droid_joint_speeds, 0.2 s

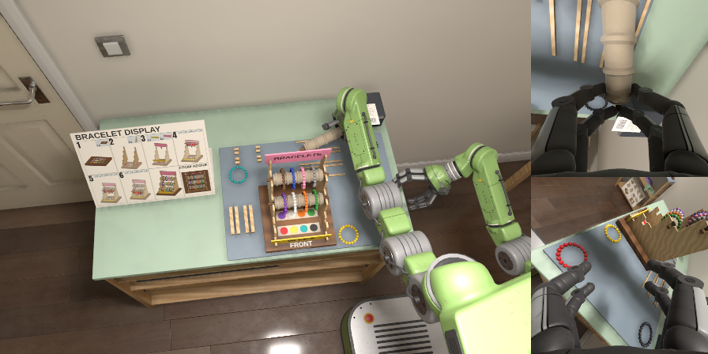R joints -14 -8 51 72 99 -127 17, 450 98 139, -13 79 -60, 55 56 62, 78, tips 19 -47 146, 18 47 147, -18 47 147, -18 -47 147. L joints 7 49 16 44 50 -121 -127, 722 240 123, 19 -12 -97, 95 28 15, 29, tips 19 21 147, 18 -24 146, -18 -10 143, -18 8 143. Torso joints 671. Base. Camera -45 622 1474, 41 -6 -91, -12 -99 1

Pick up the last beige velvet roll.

[-0.29, 0.01, 0.31, -0.73, 0.33, -0.74, 1.20, 0.38, 0.000, 0.000, 0.000, 0.000, 0.000, 0.000, 0.000, 0.000, 0.000, 0.000, 0.000, 0.000, 0.17, 0.32, 0.22, -0.58, 0.71, -0.37, 1.13, 0.89, -0.002, 0.005, 0.000, 0.000, -0.007, 0.002, 0.000, 0.000, 0.000, 0.000, 0.000, 0.000, 0.000, 0.000, 0.000, 0.00]
